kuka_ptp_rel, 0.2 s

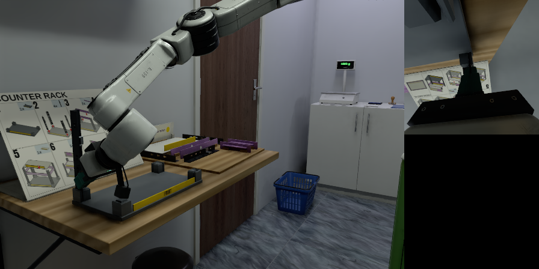R joints -69 65 -113 32 -141 74 -61, 533 596 65, 79 15 -60, -19 98 0, 2. Torso joints 589. Base. Camera -191 927 318, 69 -70 -18, -71 -70 0

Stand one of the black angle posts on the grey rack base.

PTP_REL {A1 -0.17, A2 -0.16, A3 0.06, A4 -0.67, A5 -0.01, A6 -0.03, A7 -0.37}
GRIP(0.0)
